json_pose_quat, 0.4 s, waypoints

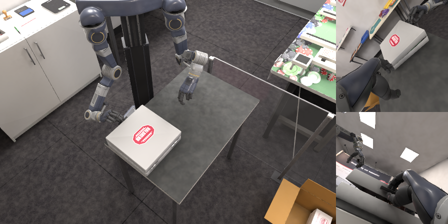R 368 -177 75, 62 76 -22, 19 14 97, 7, tips 16 36 123, 23 57 124, 7 58 124, -10 43 56, -22 42 51. L 383 198 177, 11 8 -99, -57 82 0, 59, tips 15 -10 124, 24 -84 126, 6 -84 125, -10 -40 66, -22 -39 59. Base. Camera 1261 -113 1284, -59 13 -80, 25 97 -2
{"right": {"position": [0.368, -0.177, 0.075], "rotation": [0.191, 0.284, 0.729, 0.593], "gripper": 0.007, "thumb": [0.016, 0.036, 0.123], "index": [0.023, 0.057, 0.124], "middle": [0.007, 0.058, 0.124], "ring": [-0.010, 0.043, 0.056], "little": [-0.022, 0.042, 0.051]}, "left": {"position": [0.383, 0.198, 0.177], "rotation": [0.066, -0.298, 0.952, 0.020], "gripper": 0.059, "thumb": [0.015, -0.010, 0.124], "index": [0.024, -0.084, 0.126], "middle": [0.006, -0.084, 0.125], "ring": [-0.010, -0.040, 0.066], "little": [-0.022, -0.039, 0.059]}, "base": [0.000, 0.000, 0.000]}

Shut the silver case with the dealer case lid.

{"right": {"position": [0.368, -0.178, 0.066], "rotation": [0.196, 0.279, 0.724, 0.600], "gripper": 0.000, "thumb": [0.016, 0.045, 0.120], "index": [0.023, 0.055, 0.123], "middle": [0.006, 0.055, 0.123], "little": [-0.021, 0.042, 0.051]}, "left": {"position": [0.383, 0.197, 0.177], "middle": [0.006, -0.084, 0.126], "little": [-0.021, -0.039, 0.059]}}
